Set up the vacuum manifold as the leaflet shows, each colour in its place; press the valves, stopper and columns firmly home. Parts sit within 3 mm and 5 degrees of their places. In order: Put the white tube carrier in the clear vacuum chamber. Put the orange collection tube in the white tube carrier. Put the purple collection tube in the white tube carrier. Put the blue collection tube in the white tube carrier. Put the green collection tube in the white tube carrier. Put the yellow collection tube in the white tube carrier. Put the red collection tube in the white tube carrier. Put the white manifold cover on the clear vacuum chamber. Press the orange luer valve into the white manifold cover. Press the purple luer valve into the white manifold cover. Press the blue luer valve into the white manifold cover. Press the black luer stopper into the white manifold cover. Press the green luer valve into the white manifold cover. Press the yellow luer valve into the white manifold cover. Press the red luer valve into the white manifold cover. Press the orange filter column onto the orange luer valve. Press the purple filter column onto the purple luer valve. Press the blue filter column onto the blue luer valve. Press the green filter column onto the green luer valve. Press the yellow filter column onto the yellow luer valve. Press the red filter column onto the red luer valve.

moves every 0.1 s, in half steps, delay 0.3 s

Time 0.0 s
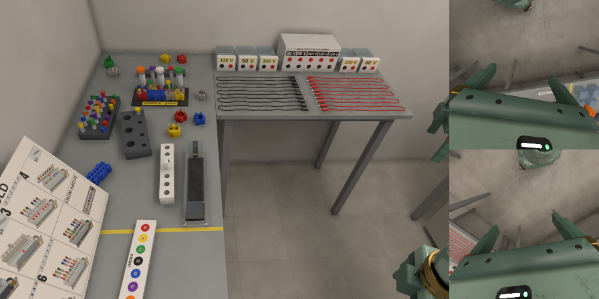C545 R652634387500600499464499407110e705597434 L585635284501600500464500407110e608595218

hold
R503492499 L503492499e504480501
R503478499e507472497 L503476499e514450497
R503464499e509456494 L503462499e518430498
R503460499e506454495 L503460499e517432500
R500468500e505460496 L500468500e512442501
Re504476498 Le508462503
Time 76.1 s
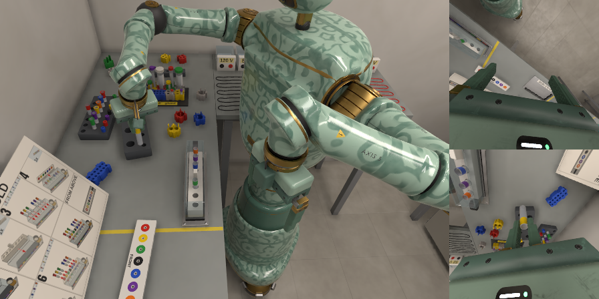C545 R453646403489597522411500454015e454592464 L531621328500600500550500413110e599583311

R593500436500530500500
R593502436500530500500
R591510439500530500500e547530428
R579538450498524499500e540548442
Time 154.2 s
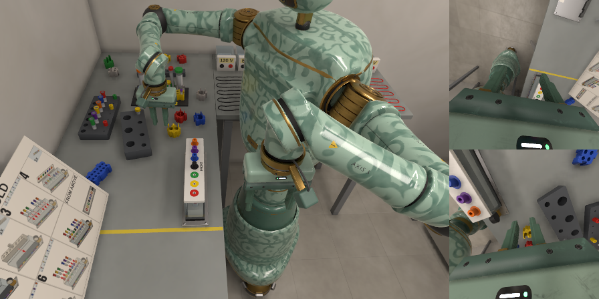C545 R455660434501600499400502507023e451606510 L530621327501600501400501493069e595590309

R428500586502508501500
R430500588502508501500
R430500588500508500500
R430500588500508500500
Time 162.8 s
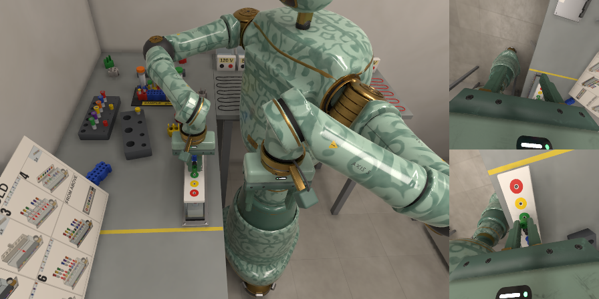C545 R490665386501600500400501494014e459610452 L530621327501600501400501493069e595590309

hold
hold
R500508500
R500514500
R500518500
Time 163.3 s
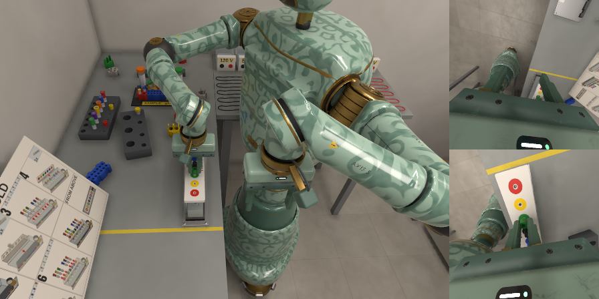C545 R490667386501600500400501494014e459611452 L530621327501600500400501493069e595590309

R500518500e501520503
R499522502
R499526502
R500526500
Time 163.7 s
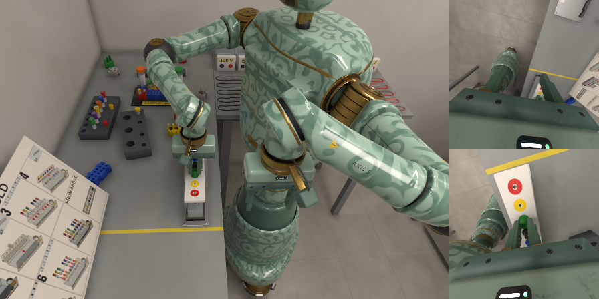C545 R490668386501600500400501495014e459612452 L530621327501600500400501493069e595590309

R500516500
R502510501
R502504501
R502502501
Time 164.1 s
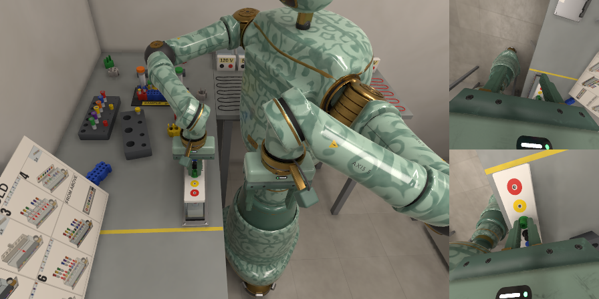C545 R490669386501600500400501495014e459614452 L530621327501600500400501493069e595590309

hold
hold
R500502500501500498510
R500502500501500498508
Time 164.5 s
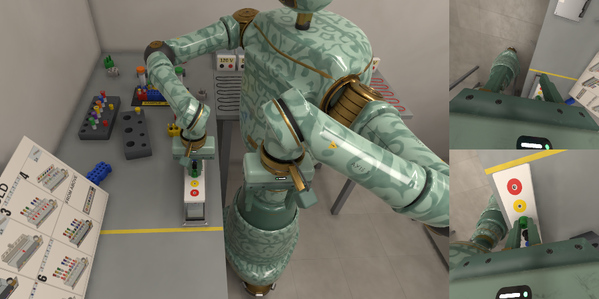C545 R490669386501600500400501495014e459614452 L530621327501600500400501493069e595590309

hold
hold
hold
hold
R502490501
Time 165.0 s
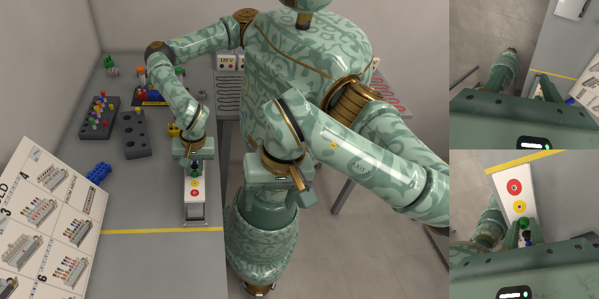C545 R490670386502600501400502495022e459614452 L530621327501600500400501493069e595590309

R502472501
R490456510
R475450529
R455460551
R439480570500500500500
R430496580
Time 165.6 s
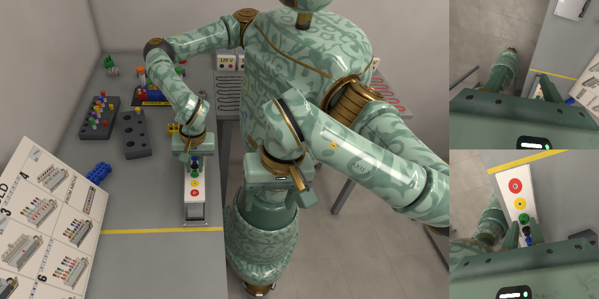C545 R488663388502600500400502494022e457609455 L530621326501600501400501493069e595590309

R428502584500500500500
R428502584e482500597
R429500582e488500594
R427500581
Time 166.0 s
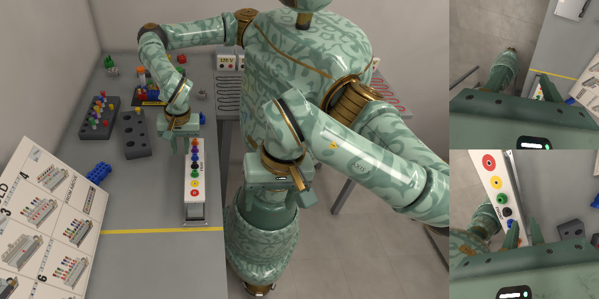C545 R475659402502600500400502494022e450606474 L530621327501600501400501493069e595590309

R427502581
R428502584
R429500582
R429500582
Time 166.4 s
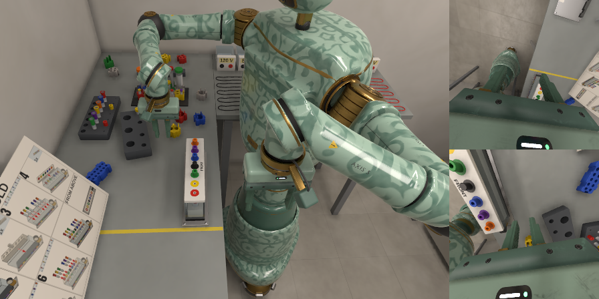C545 R459660419502600499400502494022e449605494 L530621327501600501400501493069e595591309

R429500582
R429500582
R429500582
R429502582
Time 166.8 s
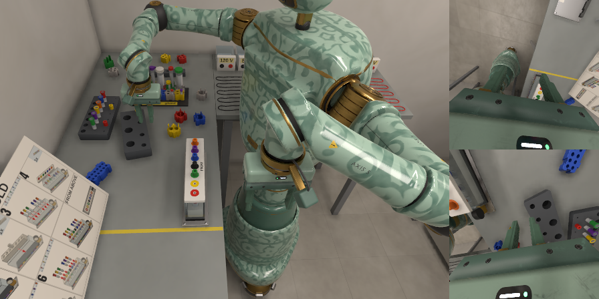C545 R443660436502600499400502494022e451604511 L530621327501600501400501493069e595591309

R429502582
R429500582500500500500
R429500582
R427500581
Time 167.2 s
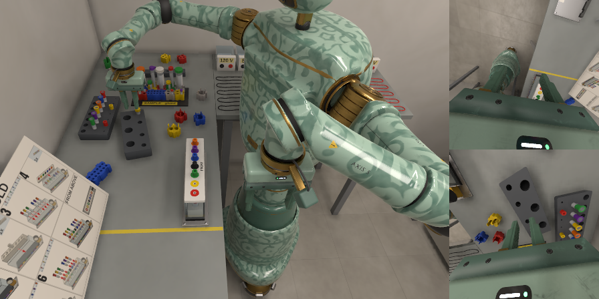C545 R427660453502600499400502494022e455603522 L530621327501600501400501493069e595591309

R427500581
R430510580
R435526577
R448546561
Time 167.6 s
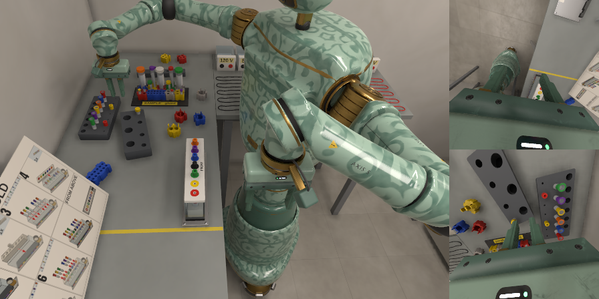C545 R412660470502600498400502494022e458603527 L530621327501600500400501493069e595591309

R468568536
R485570514
R496552502
R500528500
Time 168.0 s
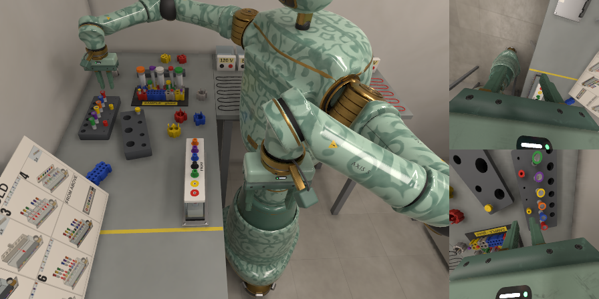C545 R399668485502600498400502494022e457606526 L530621327501600500400501493069e595591309

R501512498
hold
hold
hold
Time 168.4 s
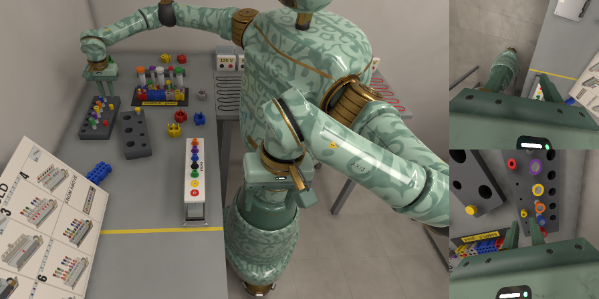C545 R397677486501600498400501495022e457609525 L530621327501600500400501493069e595591309

R502498501
hold
hold
hold
R502516501
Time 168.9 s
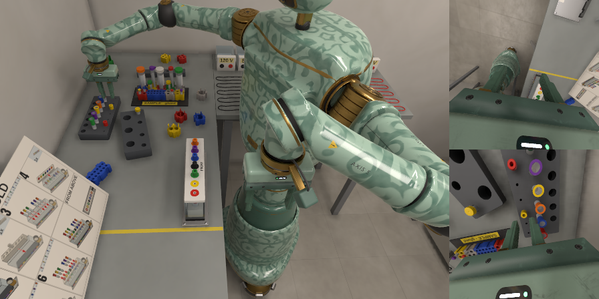C545 R397677485501600498400501494022e457609525 L530621327501600500400501493069e595591309

R502532501500498500500
R502544501
R502548501
R502540501
R502528501
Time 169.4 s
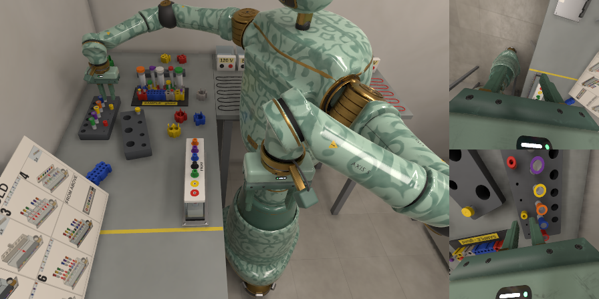C545 R398682485501600498400501494022e457612524 L530621327501600500400501493069e595591309

R502514501
R500504500
R500500500
hold
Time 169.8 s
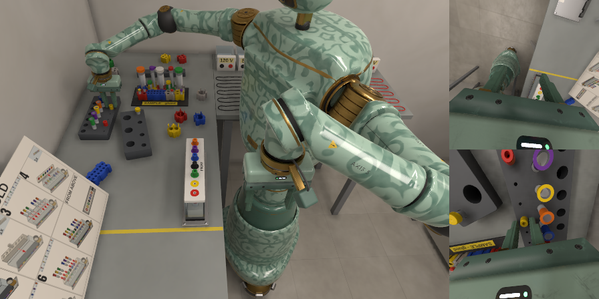C545 R398690486501600498400501494022e457615523 L530621327501600500400501493069e595591309

hold
R500498500500500500477
hold
hold
hold
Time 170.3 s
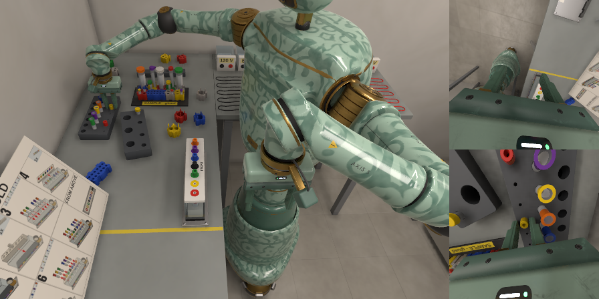C545 R398690486501600498400501494022e457615523 L530621327501600500400501493069e595591309

hold
R502500501
R502496501
R500480500
R500460500
R501438498
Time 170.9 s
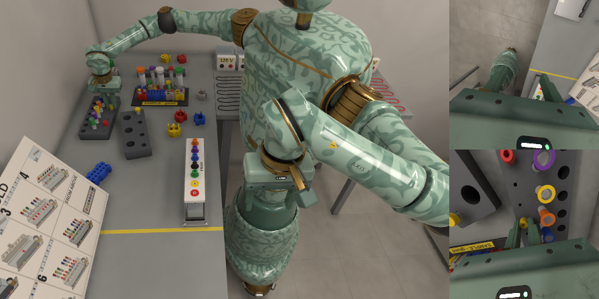C545 R398690486501600498400501494015e457615523 L530621327501600500400501493069e595591309

R502420501
R502410501
R503408495
R518410478
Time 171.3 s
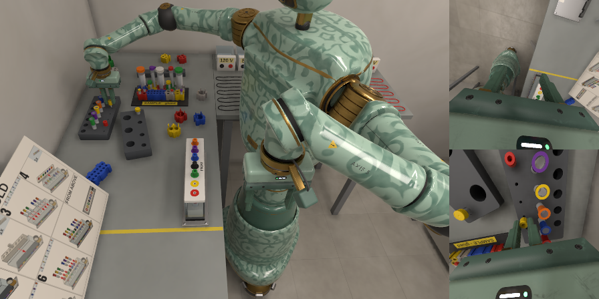C545 R398680485501600498400501494015e457609525 L530621327501600500400501493069e595590309

R534418458500502500500
R550444438
R565472421
R571492415
